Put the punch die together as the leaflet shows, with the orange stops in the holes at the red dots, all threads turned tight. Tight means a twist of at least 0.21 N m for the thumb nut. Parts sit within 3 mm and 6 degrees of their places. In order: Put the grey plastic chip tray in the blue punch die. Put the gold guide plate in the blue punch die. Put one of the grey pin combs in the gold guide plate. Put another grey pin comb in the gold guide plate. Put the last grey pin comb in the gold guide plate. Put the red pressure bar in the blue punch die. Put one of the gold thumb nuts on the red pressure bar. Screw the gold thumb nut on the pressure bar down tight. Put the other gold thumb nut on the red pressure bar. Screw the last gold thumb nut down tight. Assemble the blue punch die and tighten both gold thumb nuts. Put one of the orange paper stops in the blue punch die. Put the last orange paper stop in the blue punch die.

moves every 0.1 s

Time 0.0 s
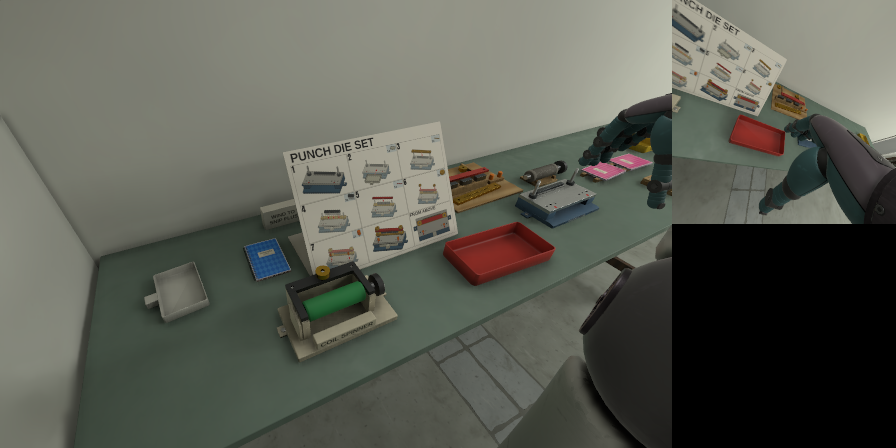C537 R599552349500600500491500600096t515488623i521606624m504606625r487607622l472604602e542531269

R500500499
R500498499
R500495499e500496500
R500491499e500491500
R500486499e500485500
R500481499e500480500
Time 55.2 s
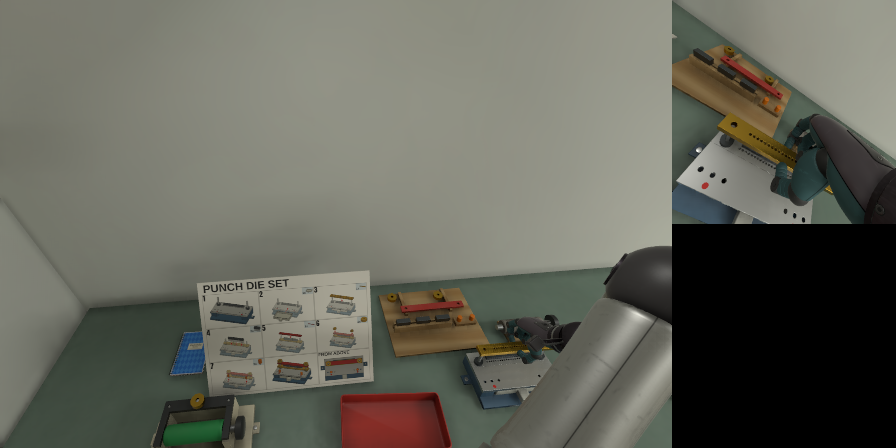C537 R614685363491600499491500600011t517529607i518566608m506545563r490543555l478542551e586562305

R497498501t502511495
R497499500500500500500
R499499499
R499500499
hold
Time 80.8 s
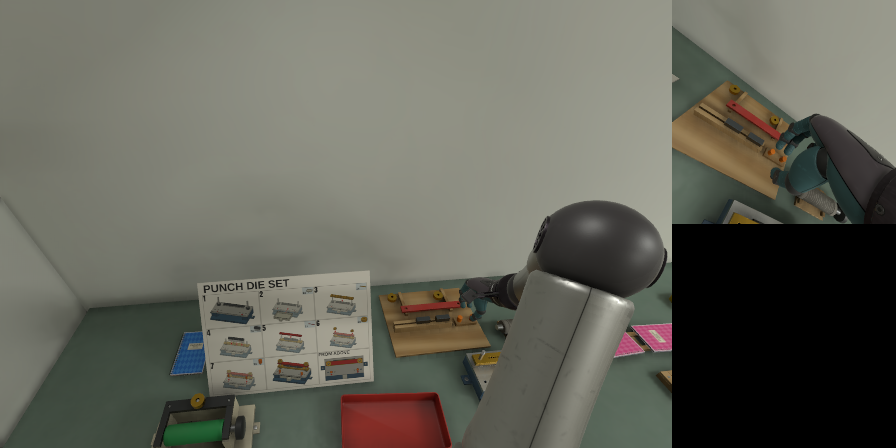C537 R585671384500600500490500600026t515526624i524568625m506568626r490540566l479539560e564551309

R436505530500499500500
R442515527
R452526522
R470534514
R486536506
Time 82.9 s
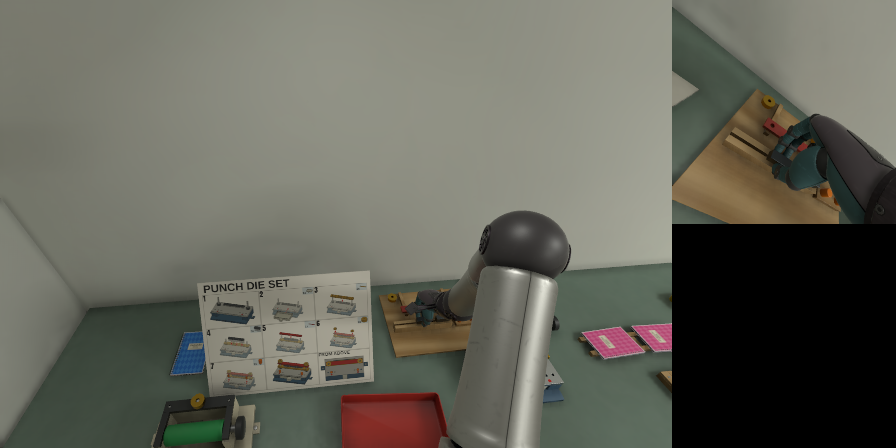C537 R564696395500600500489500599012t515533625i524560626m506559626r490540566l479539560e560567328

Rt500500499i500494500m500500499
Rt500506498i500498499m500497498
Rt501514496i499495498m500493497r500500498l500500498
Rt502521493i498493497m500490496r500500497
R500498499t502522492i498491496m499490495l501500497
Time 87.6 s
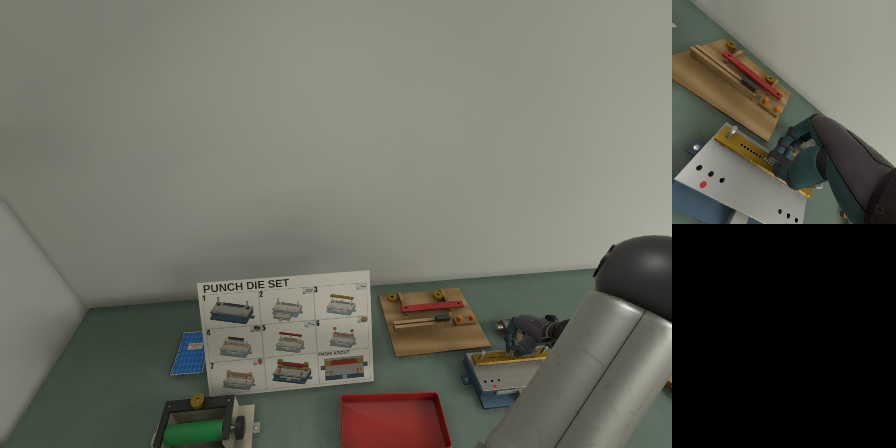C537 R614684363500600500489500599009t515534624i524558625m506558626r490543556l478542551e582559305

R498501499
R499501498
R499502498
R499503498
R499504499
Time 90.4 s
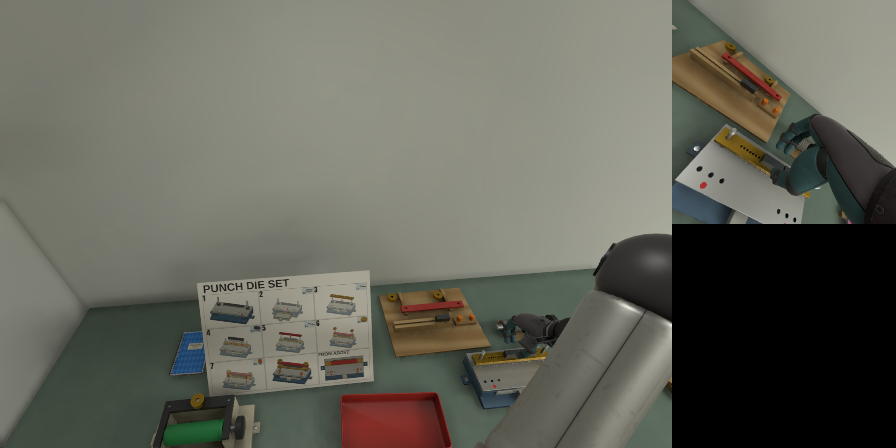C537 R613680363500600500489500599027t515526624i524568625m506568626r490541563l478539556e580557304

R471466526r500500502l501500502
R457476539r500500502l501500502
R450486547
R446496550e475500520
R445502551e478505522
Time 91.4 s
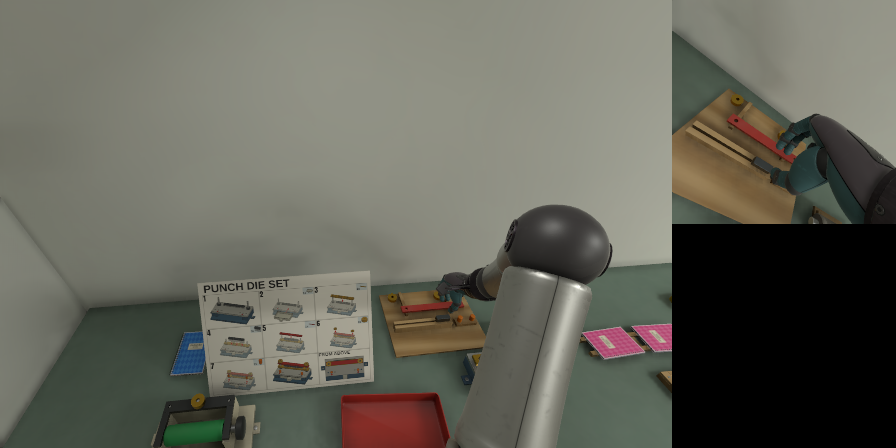C537 R579682396500600499489501599026t515526624i524568625m506568626r490540566l479539559e564560320

R500523499
R500512499
hold
hold
hold
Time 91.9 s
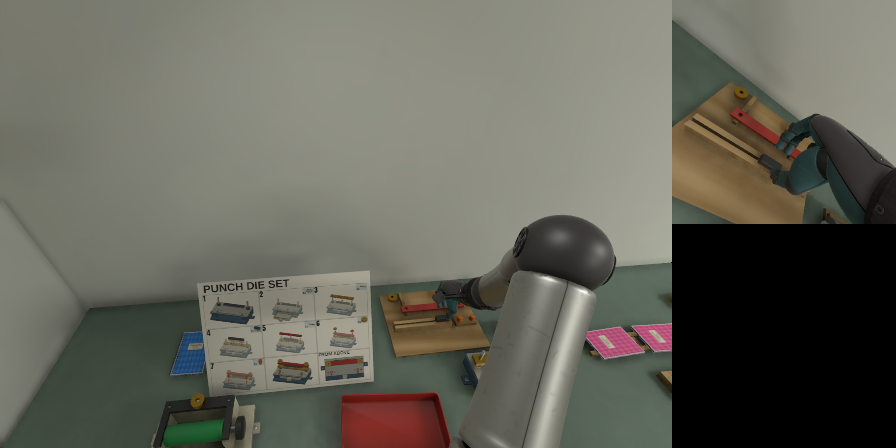C537 R579688396500600500489500599026t515526624i524568625m506568626r490540566l479539559e568564321

R500504499
R500510499e512509501
R500517499
R500519500t500505500i500495500m500494500
R500516500
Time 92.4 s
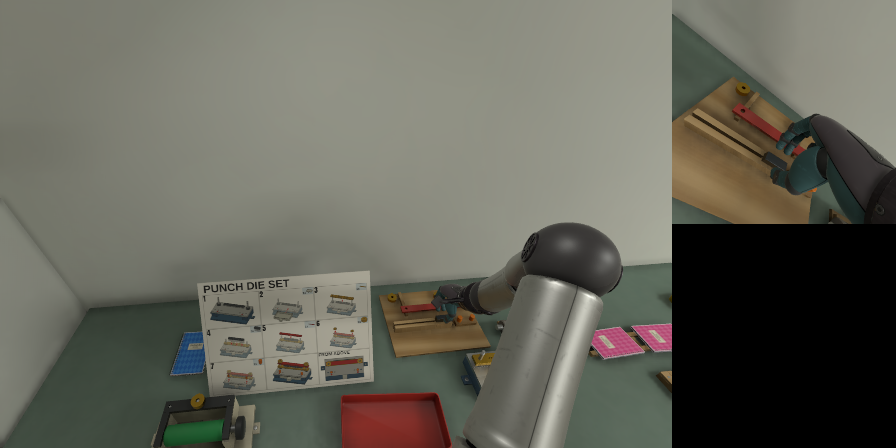C537 R579693396500600500489500599025t515527624i524567625m506567626r490540566l479539559e573568322

R499512500t500505500i500495500m500494500
R499506499t500504500i500495500m500494500
Rt500504500i500495500m500494500
R500500499t500505500i500495500m500494500
Rt500500499i500495500m500499499
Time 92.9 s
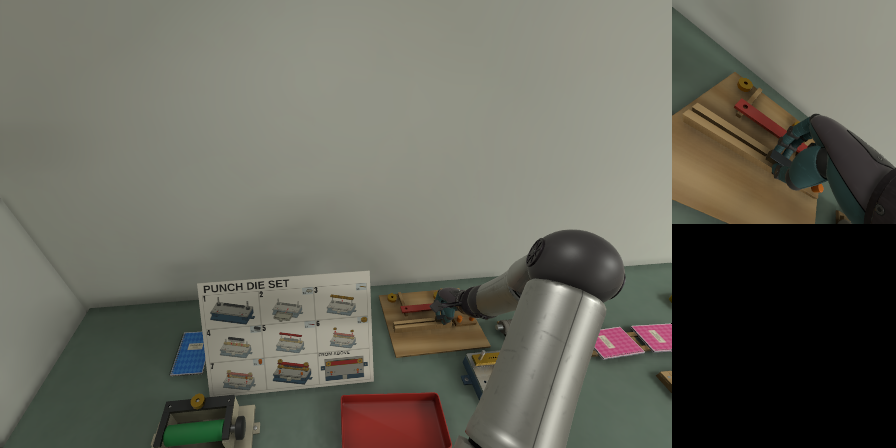C537 R579697396500600500489500599011t515532625i524559626m506558626r490540566l479539559e575571322

Rt500505498i500498499m500497498
Rt501513496i499495498m500494497r500500498l500500499
Rt502521494i498493497m499490496r500500497l500500497
R499498499t502522493i498491497m499490496l501500497
R499491499m499489495r500500497
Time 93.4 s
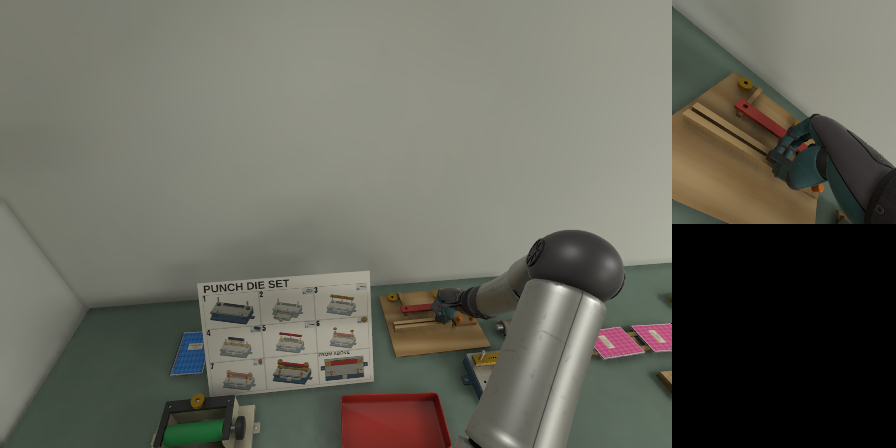C537 R579697396500600500489500599009t515534624i524558625m506558626r490540564l479539557e575571322

R499484499t502520493r500500497l501501498
R500476499i498490496l500500498
R500470499r500500497l500500498
R500461498r500500497l500500498
R503453494
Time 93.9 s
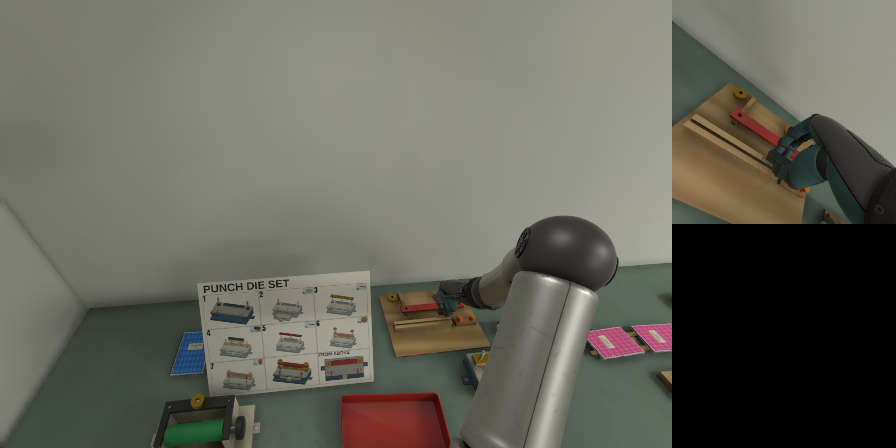C537 R579686396500600500489500599009t515534624i523558625m506558626r490540560l479539554e567563321

R513453479r500501497l500501498e482468476
R525461462
R535475447500501500500
R540488441
R540498440r499501499l500501499
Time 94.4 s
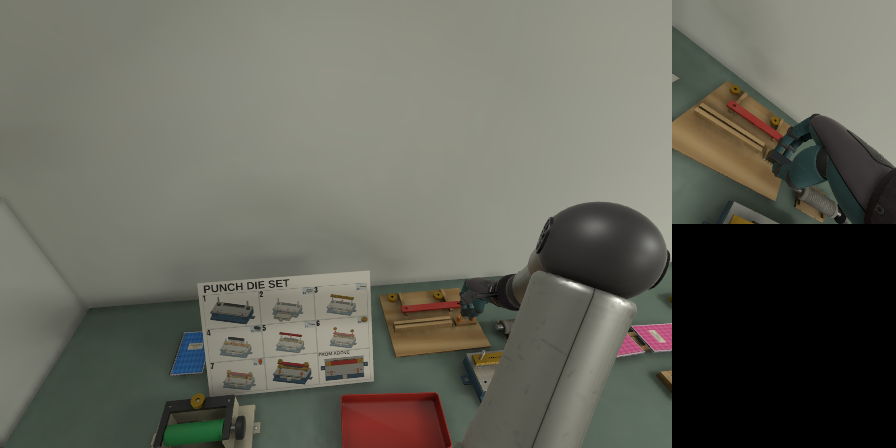C537 R590671380500600500490500599009t515534624i523558625m506558626r490541557l479540552e565551308

R538505444500501501500
R529514455
R520521468r500502499l500501500e524509492
R510522483e521511498
R504518492
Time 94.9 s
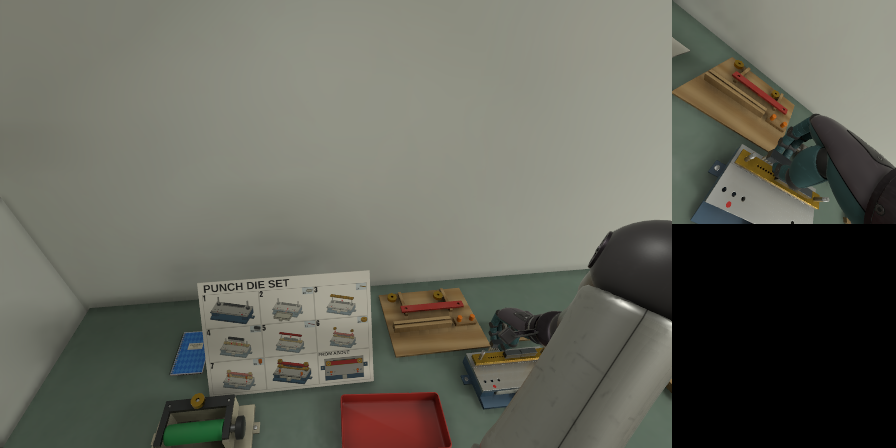C537 R602677363499600500491500600009t515534624i523558625m506558626r490543556l478542551e575552302

hold
R499504499
hold
hold
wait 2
R501500499500499499500
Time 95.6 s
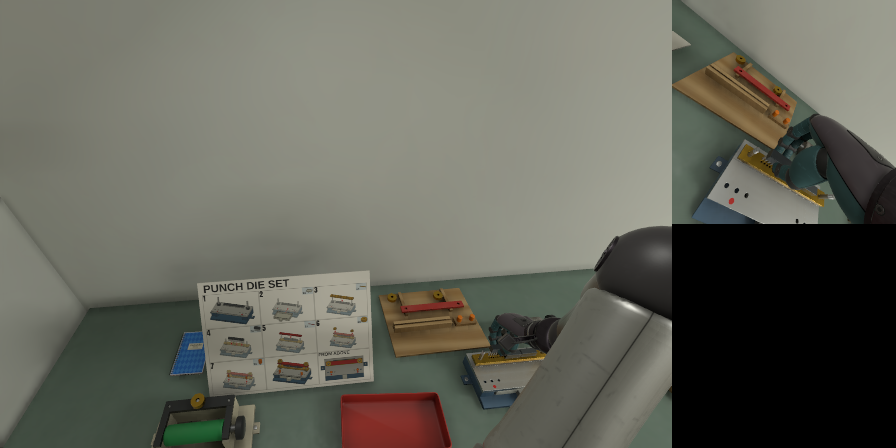C537 R602680362500600500490500600009t515534624i523558625m506558626r490543556l478542551e577553302

R503502499500498499500
R504503499500498500500
R503504500
R501504500
R500504499
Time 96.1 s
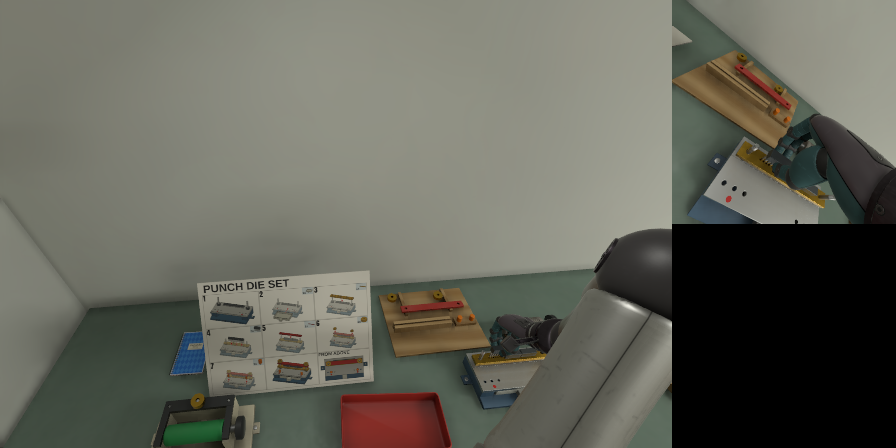C537 R603682362500600500489500599009t515534624i523558625m506558626r490543556l478542551e578555303

R499503499
R500502499
R500501500
R499500500
R498500499
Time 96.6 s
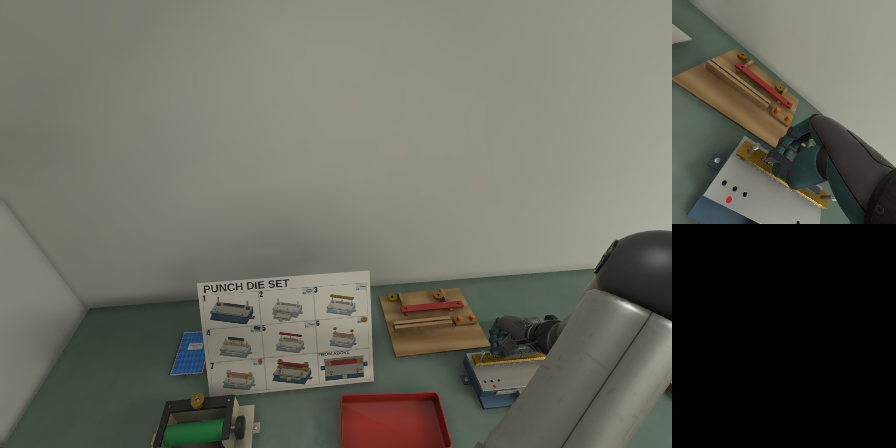C537 R603683363500600500489500599009t515534624i523558625m506558626r490543556l478542551e579556304

R498499498
R499499497
R501499497
R501500498
R502500499
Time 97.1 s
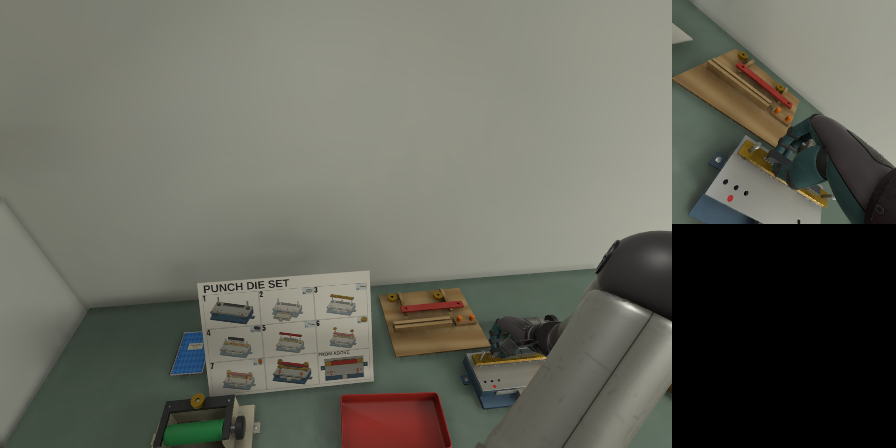C537 R603684362500600500488500599008t515534624i523558625m506558626r490543556l478542551e579556303

R501500500
R500499501
R499500501
R498500499
R498501498
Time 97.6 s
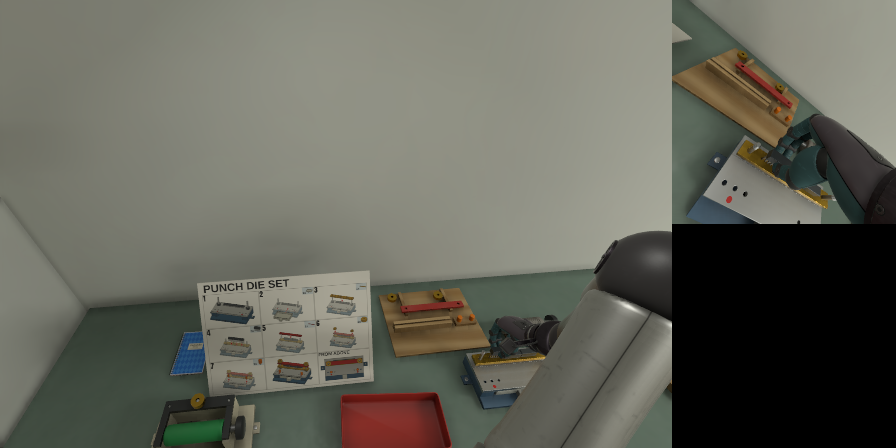C537 R603684363500600500489500599008t515534624i523558625m506558626r490543556l478542551e580556304

R499502498
R499503498
R500504499
R499505499t501520492m499490495
R500506499
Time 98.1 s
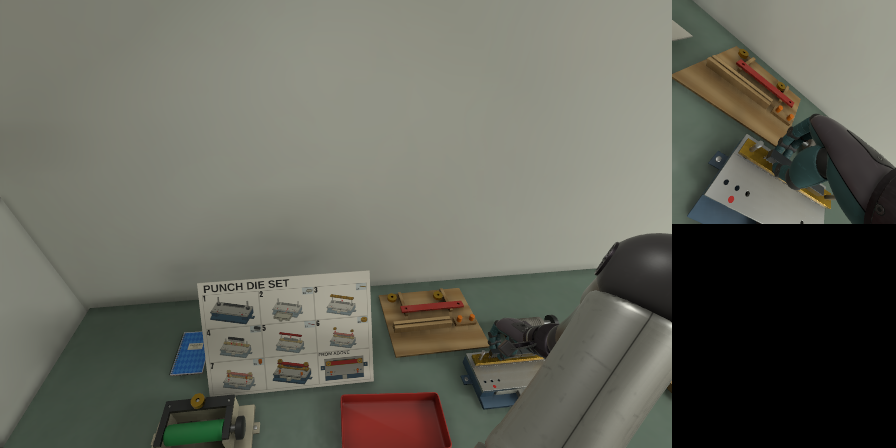C537 R603686362500600500488500599008t515534624i523558625m506558626r490543556l478542551e581557304

R499506499
R500505499
R500504499
R500503499
R499502499
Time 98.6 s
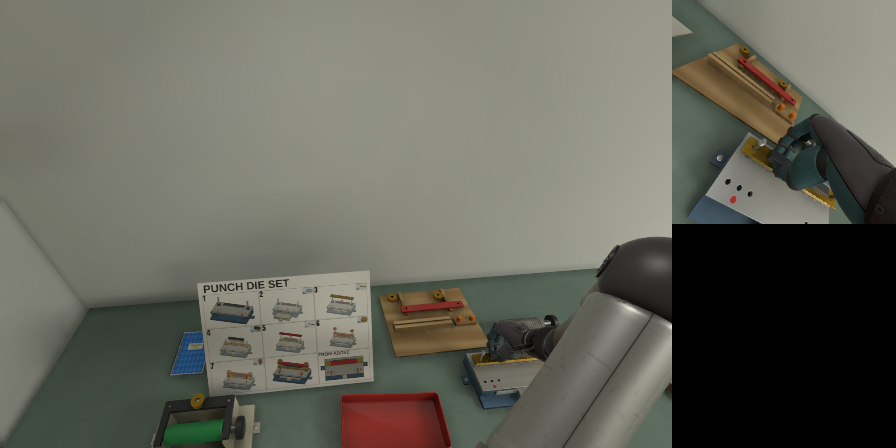C537 R603689362500600500488500599008t515534624i523558625m506558626r490543556l478542551e582559305

R499502499
hold
hold
R500499499t501516495i499493498m500492497
Rt500506498i500497499m500497499
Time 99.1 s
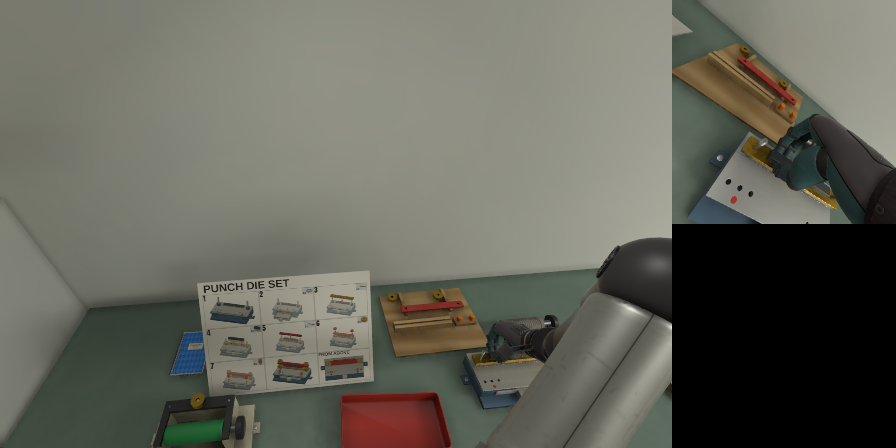C537 R603689362500600500489500599009t515534624i524558625m506558626r490543556l478542551e582559305

Rt500499500i500501500m500501500
Rt500497500i500503500m500503500
Rt500496500i500505500m500505500
R499498499t500493500i500508500m500510500r500500503l500500502
R499492499m500507500r500498506l501498505
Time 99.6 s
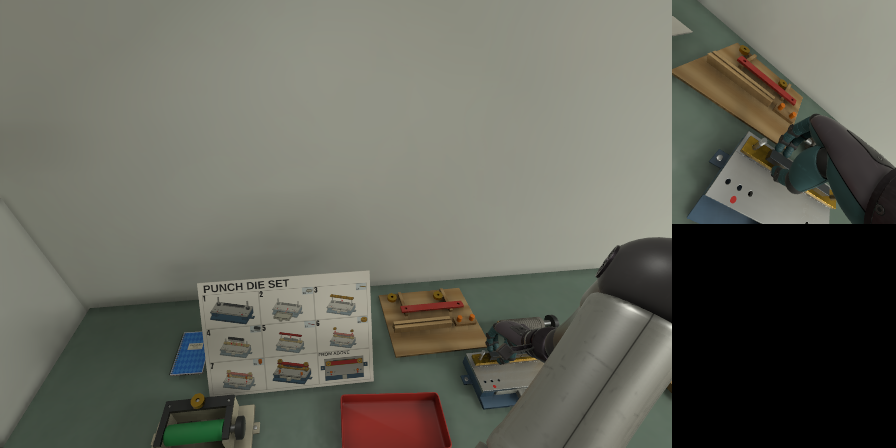C537 R603689362500600500489500599022t515528624i524565625m506565626r490543557l478542552e582559305

R499483499t500496500i500505500m500505499r500498504l501497505
R499474498t500495500i500506500m500506499r500498505l501498505
R498467501i500505500r500499504l500500503e481480490
R491464513m500504500r500499505l500500502
R482465528r500500502l500500502
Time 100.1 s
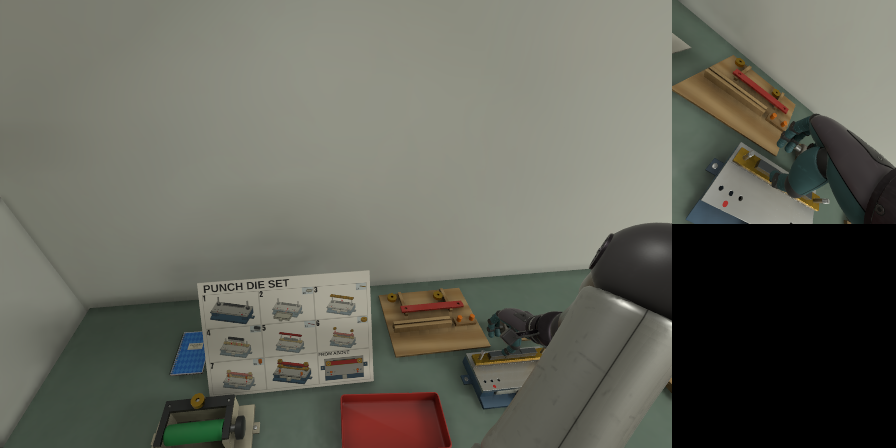C537 R602676365500600500489500599035t515522624i524572625m506572625r490540565l478540558e575553303

R473474544r500500502
R466485554
R463493560
R462498561e477512531
R462502561e477517533
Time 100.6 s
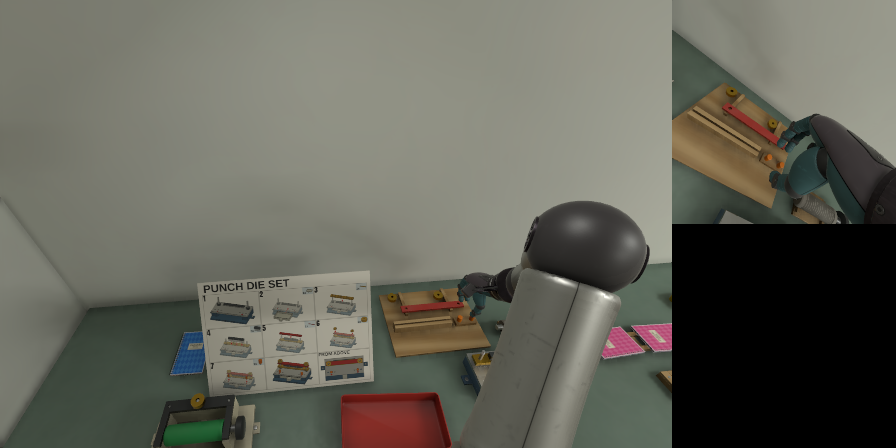C537 R587671390500600499488500599036t515521624i524572625m506572625r490540566l478539559e563553312

R463507560e477521535
R467520552e483527535
R474532542e493532533
R484539525e506532525
R493539511e515528517
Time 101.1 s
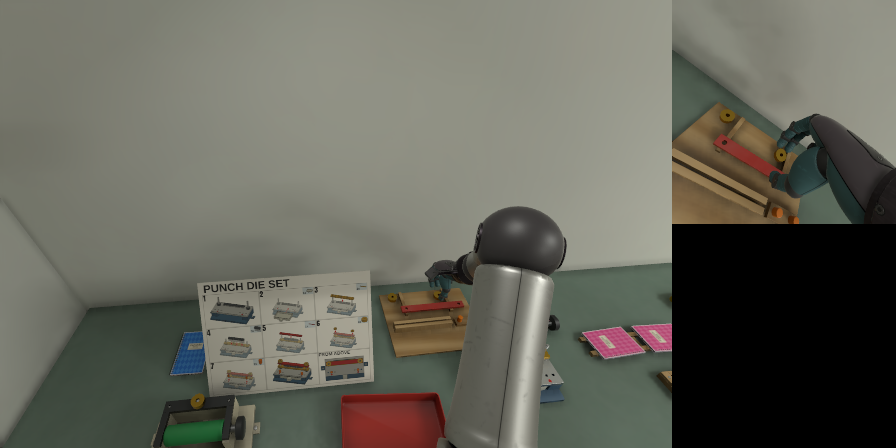C537 R576683409500600499488501599036t515521624i524572625m506572625r490540566l478539559e558565327

R499531501e517520509
R500521499e514514505
R500511499e509508502
hold
hold
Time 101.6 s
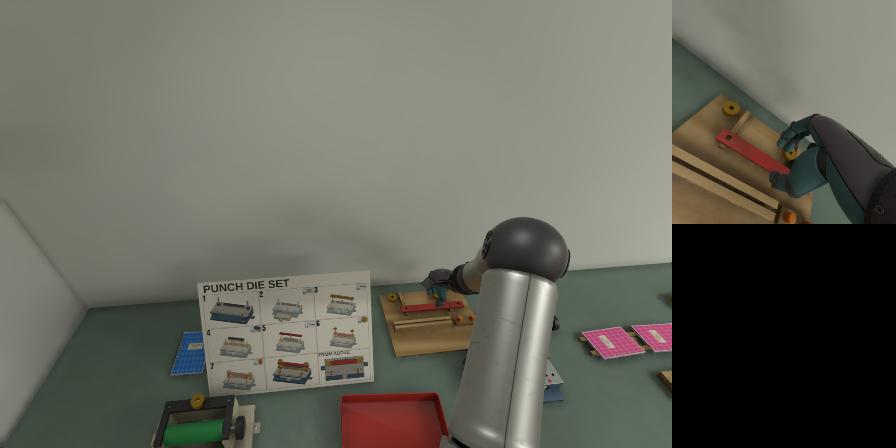C537 R575690409500600500488500599036t515521624i524572625m506572625r490540566l478539559e563571329

hold
R500506500500501500500
R500514501
R500521501
R500523500t500505500i500495500m500496500
R500519500
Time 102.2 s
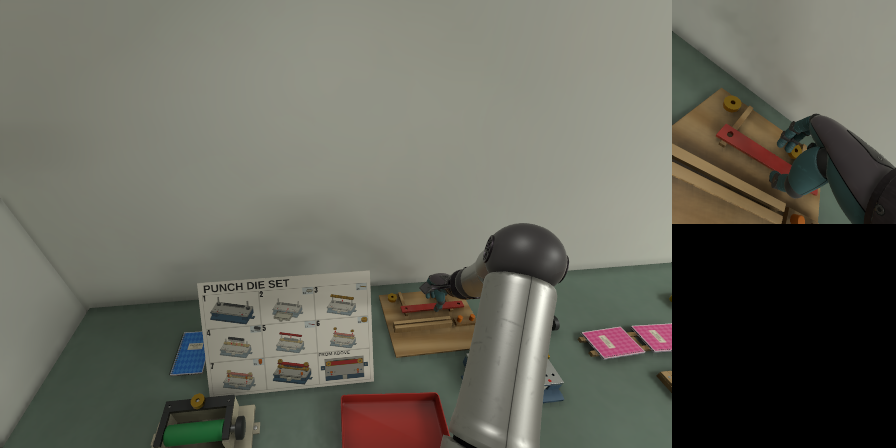C537 R575697410500600500489500599034t515522624i524571625m506572625r490540566l478539559e566575331

R500515499t500505500i500495500m500496500
R500509499t500504500i500495500m500496500
Rt500504500i500495500m500496500
Rt500504500i500495500m500496500
Rt500504500i500495500m500496500
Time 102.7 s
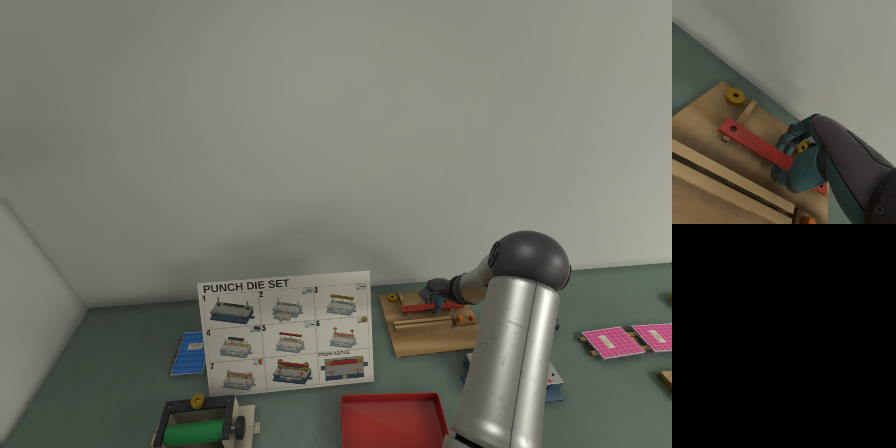C537 R575701410500600500489500599021t515529624i524564626m506565625r490540566l478539559e568579332

Rt500499500i500499500m500496500
Rm500495500
Rt501508498i499495498m500498499r500500499
Rt502521494i498490497m500495497r500500497l501500498
Rt503531489i498486495m499490495
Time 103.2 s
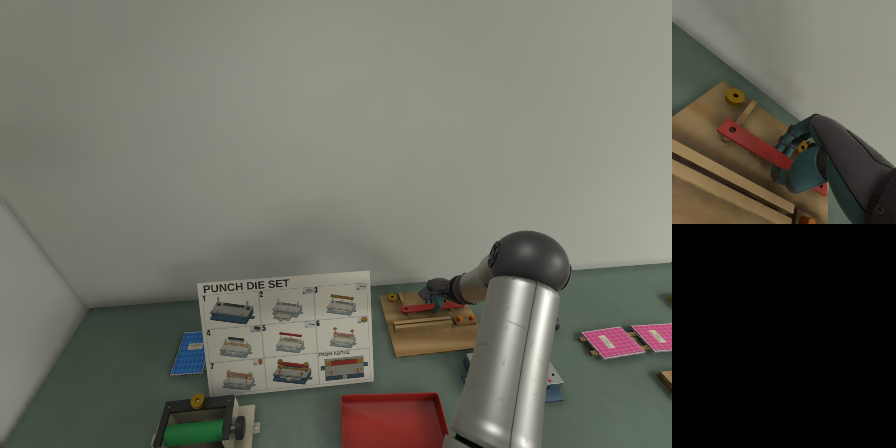C537 R575701410500600500489500599018t515529624i524562625m506562625r490540565l479539559e568579332

Rt503531488i498484495m499488495r500500497l501500497
Ri498483494m499487494r500500497
Rt504529488r500500497l500500498
Rr500500497l500500498
Rr500500497l500500498
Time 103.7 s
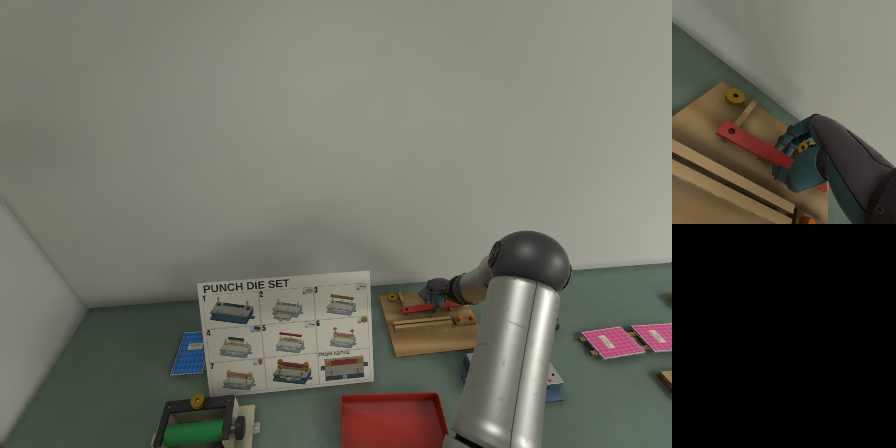C537 R575701410500600500489500599016t514531624i525561626m506563625r490540561l479540555e568579332

hold
R500498499i496484494r500501497l500501498
R500491499
R499482499
R499470499r500501499l500501498e484479495
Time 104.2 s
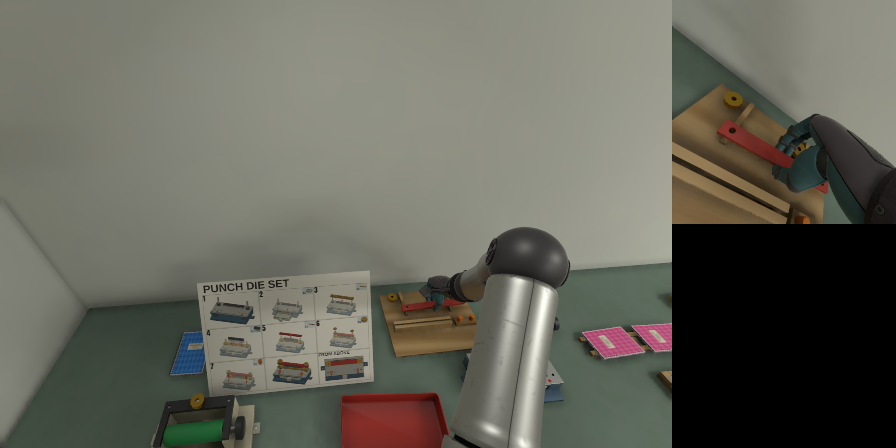C537 R575697410500600500489500599016t515531624i524562626m506563625r490541557l479541553e567577331

R500460498e479473492
R503448495e474466487
R508441489r499501499e474462481
R520446474e487462473
R533458459e503467468
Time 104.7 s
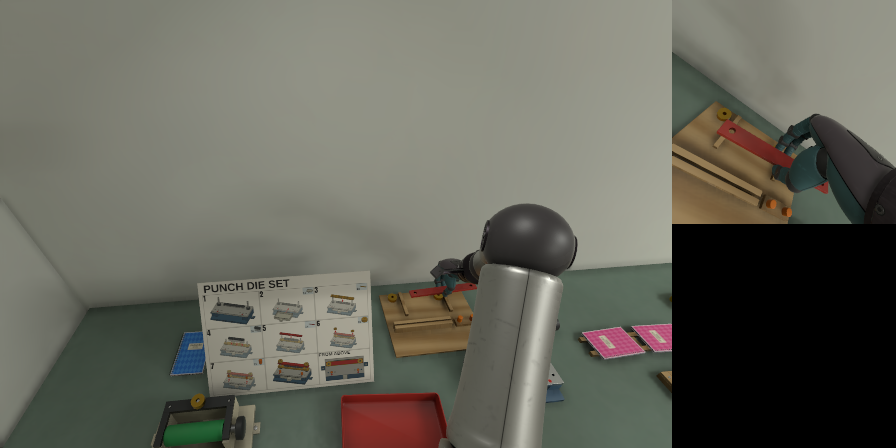C537 R580675405500600500489500599016t515531624i523562626m506563625r490542556l478541551e558562324

R543475447e518475466
R547488443e525482468
R548496441500501500500e527487470
R548499441e526491472
R547501441e525494474
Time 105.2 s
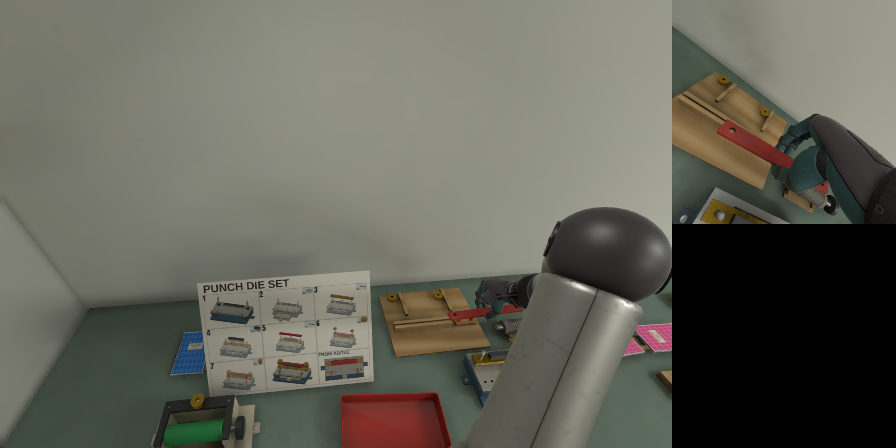C537 R600671380500600500490500600016t515531624i523562626m506563625r490542556l478541551e568553310

R544503444e524498478
R537509453e523503484
R528514465e521507491
R516518479e517510497
R506516490e512509501
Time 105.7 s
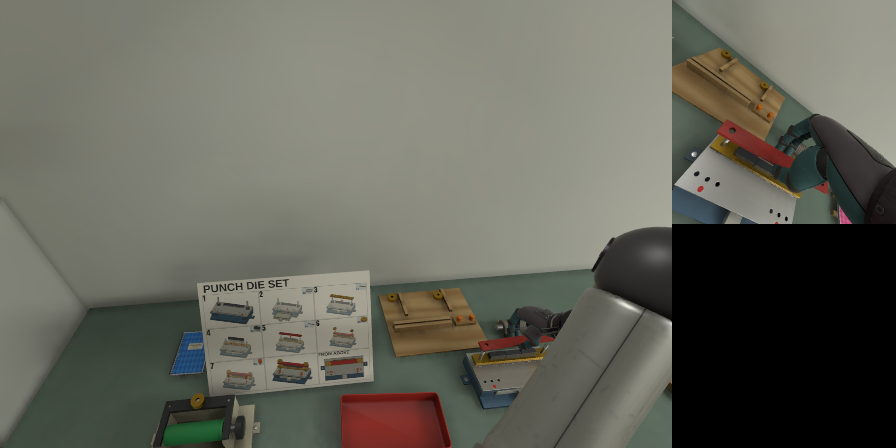C537 R614676363500600500490500600016t515531624i523562626m506563625r490542556l478541551e577554303

R501510497e507506502
Re503503501
hold
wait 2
R499499499
R499501499500502501500
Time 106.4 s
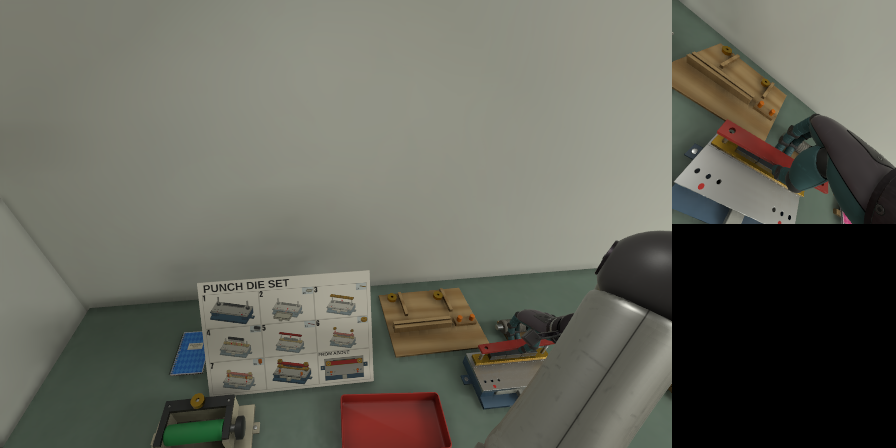C537 R614678363500600500491500600016t515531624i523562626m506563625r490542556l478541551e579556303

R499503499500503502500
R499504499
R499504499
R499504499
R499504499
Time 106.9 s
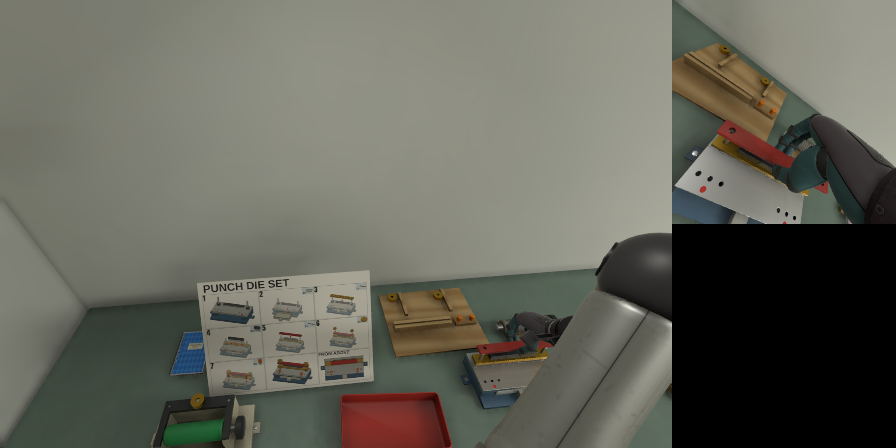C537 R613681363498600500493500600016t515531624i523562626m506563625r490542556l478541551e580557304

R500503499
R500502499
Ri497483493
R499500499
hold
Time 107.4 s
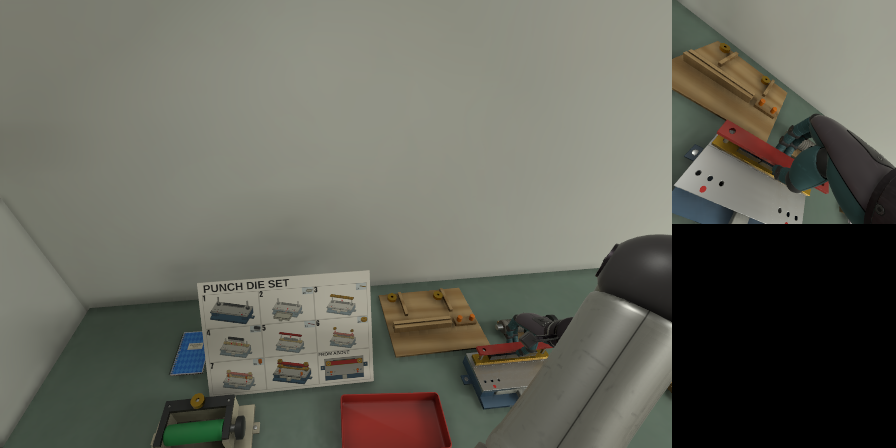C537 R614682363498600500493500600016t514531624i522562625m506562625r490542556l478541551e581558304

R499499498500501500500
hold
R500499498500500500500
hold
R501500500
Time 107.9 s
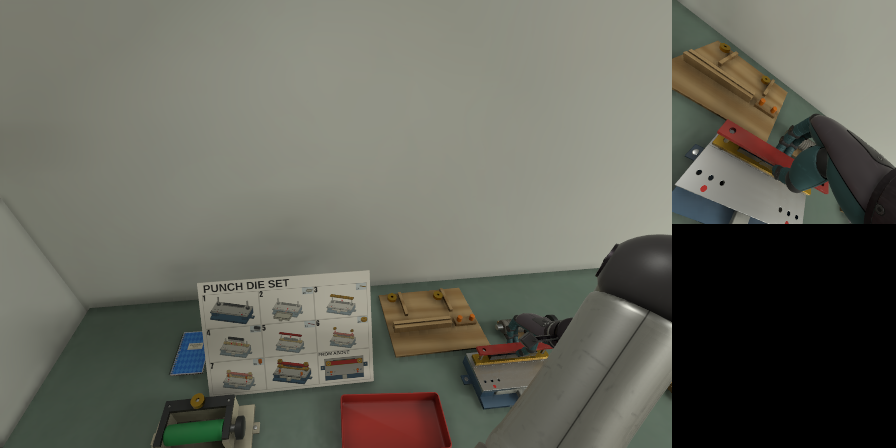C537 R614682363498600500493500600016t514531624i522562625m506563625r490542556l478541551e581558304

hold
R499500501
R498499500
hold
R498500499
